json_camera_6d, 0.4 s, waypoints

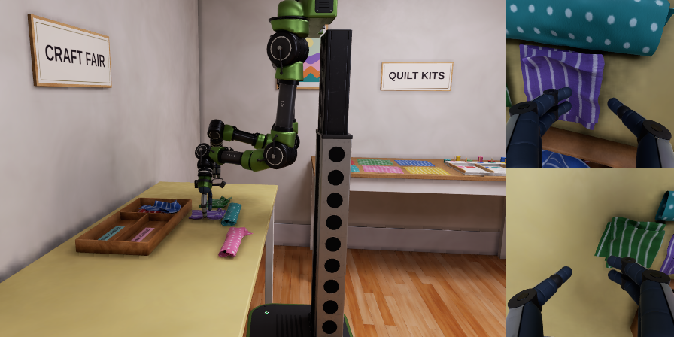R -178 25 2054, -1 98 18, 7 18 -98, 51, tips 0 -35 145, 12 33 146, -12 34 146. L -194 175 1728, 1 95 30, -3 30 -95, 52, tips 0 35 145, 12 -34 146, -12 -34 147. Base. Camera 1326, 1 -98 -18
{"right": {"position": [-0.178, 0.025, 2.054], "rotation": [0.997, -0.007, 0.074, 0.074, 0.185, -0.980], "gripper": 0.051, "thumb": [0.000, -0.035, 0.145], "index": [0.012, 0.033, 0.146], "middle": [-0.012, 0.034, 0.146]}, "left": {"position": [-0.194, 0.175, 1.728], "rotation": [0.999, 0.005, -0.034, -0.034, 0.297, -0.954], "gripper": 0.052, "thumb": [0.000, 0.035, 0.145], "index": [0.012, -0.034, 0.146], "middle": [-0.012, -0.034, 0.147]}, "base": [0.000, 0.000, 0.000]}

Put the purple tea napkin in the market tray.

{"right": {"position": [-0.178, 0.025, 2.053], "rotation": [0.997, -0.009, 0.075, 0.076, 0.185, -0.980], "gripper": 0.052, "thumb": [0.000, -0.035, 0.145], "index": [0.012, 0.034, 0.146], "middle": [-0.012, 0.034, 0.146]}, "left": {"position": [-0.193, 0.196, 1.734], "rotation": [0.999, 0.005, -0.033, -0.033, 0.300, -0.953], "gripper": 0.052, "thumb": [0.000, 0.035, 0.145], "index": [0.012, -0.033, 0.147], "middle": [-0.012, -0.034, 0.147]}, "base": [0.000, 0.000, 0.000]}
